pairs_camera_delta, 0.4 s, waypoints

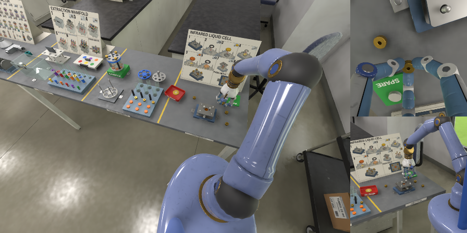R 291 -83 838, -1 53 85, -39 -78 48, 13, tips 0 -15 146, 13 7 146, -12 6 146. Base. Camera 702, 0 -53 -85

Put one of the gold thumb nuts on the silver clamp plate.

position x=-14 y=-27 z=-58 rotation rx=-0.3 ry=-13.3 rz=-20.8 grip=-13 thumb thumb_x=+0 thumb_y=+9 thumb_z=-5 index index_x=-14 index_y=-8 index_z=-8 middle middle_x=+14 middle_y=-6 middle_z=-7 | base forward=+0 left=+0 turn_left=+0.0
